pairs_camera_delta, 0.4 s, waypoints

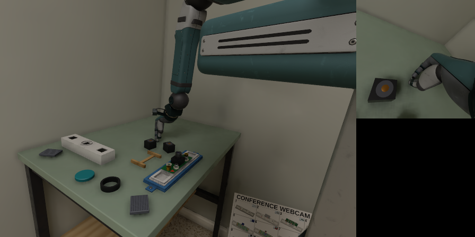R -97 93 838, -22 95 20, -35 -27 90, 0, tips 15 38 124, 16 60 125, 6 44 70. Base. Camera 1133, 8 -96 -26

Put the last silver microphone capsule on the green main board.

position x=+1 y=-10 z=-3 rotation rx=+0.0 ry=-0.1 rz=+0.0 thumb thumb_x=+1 thumb_y=+6 thumb_z=-2 index index_x=+0 index_y=-5 index_z=-2 middle middle_x=+0 middle_y=+0 middle_z=-5 | base forward=+0 left=+0 turn_left=+0.0
